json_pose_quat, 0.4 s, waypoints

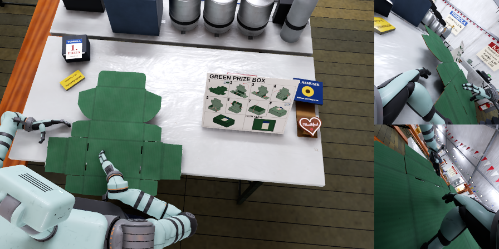R 356 -15 775, 37 5 -93, 66 69 30, 81, tips 13 -31 89, 18 110 90, 3 111 91. L 446 246 814, -59 -80 -10, -79 54 28, 81, tips 13 31 89, 18 -110 89, 4 -111 91. Base. Camera 19 -377 2111, 40 4 -91, 15 -99 2
{"right": {"position": [0.356, -0.015, 0.775], "rotation": [0.165, 0.384, 0.903, 0.098], "gripper": 0.081, "thumb": [0.013, -0.031, 0.089], "index": [0.018, 0.110, 0.090], "middle": [0.003, 0.111, 0.091]}, "left": {"position": [0.446, 0.246, 0.814], "rotation": [0.635, 0.426, -0.607, 0.216], "gripper": 0.081, "thumb": [0.013, 0.031, 0.089], "index": [0.018, -0.110, 0.089], "middle": [0.004, -0.111, 0.091]}, "base": [0.000, 0.000, 0.000]}

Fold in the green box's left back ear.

{"right": {"position": [0.356, -0.015, 0.774], "rotation": [0.166, 0.383, 0.903, 0.100], "middle": [0.003, 0.110, 0.091]}, "left": {"position": [0.450, 0.210, 0.814], "thumb": [0.013, 0.031, 0.088]}}
